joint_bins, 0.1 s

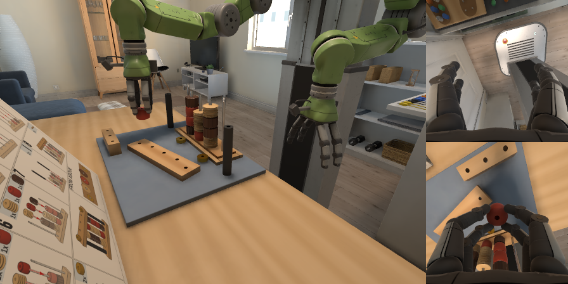R joints -9 -11 63 47 138 122 -100, 507 -129 899, 1 0 -100, -39 -92 0, 22, tips 19 -18 146, 18 20 146, -18 15 145, -18 -14 145. L joints -2 -50 0 133 30 -99 108, 141 196 808, 0 0 -100, -26 -97 0, 126, tips 18 74 147, 18 -74 147, -18 -74 147, -18 74 147. Torso joints 792. Base. Camera 665 528 1095, -47 -77 -43, -85 52 0

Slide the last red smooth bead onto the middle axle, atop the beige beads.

121 114 137 140 121 140 150 16 128 128 128 128 128 128 128 128 128 128 128 128 128 128 128 128 128 128 128 255 128 128 128 128 128 128 128 128 128 128 128 128 128 128 128 128
